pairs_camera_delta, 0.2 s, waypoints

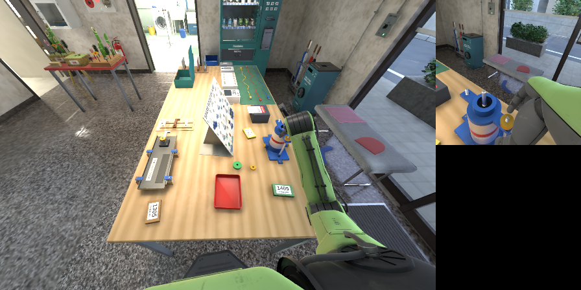R 316 -49 662, -15 29 95, 94 -25 22, 28, tips 15 17 124, 15 77 125, 6 43 74, -10 40 66. Base. Head -8 48. Camera 653, 0 -67 -74

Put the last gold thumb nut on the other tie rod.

position x=-43 y=+17 z=-11 rotation rx=-1.0 ry=-4.7 rz=-5.9 grip=+1 thumb thumb_x=+0 thumb_y=+0 thumb_z=+0 middle middle_x=+0 middle_y=+0 middle_z=-1 ring ring_x=+0 ring_y=+0 ring_z=+0 | base forward=+0 left=+0 turn_left=+0.0 | head pan=-0.1 tilt=+0.1
